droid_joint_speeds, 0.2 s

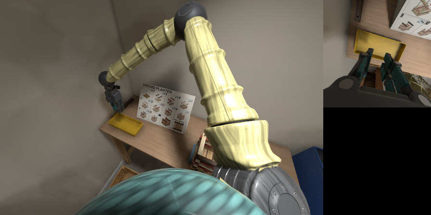R joints 118 18 45 98 117 55 -66, 754 -25 199, 0 -1 -100, -81 -59 1, 31. Torso joints 793. Base. Head -27 46. Camera 122 -37 782, 62 -32 -72, -45 -89 0

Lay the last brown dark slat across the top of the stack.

[-0.11, -0.01, 0.00, -0.16, -0.01, 0.00, -0.11, 0.72, 0.000, 0.000, 0.000, 0.00, 0.00, 0.00]
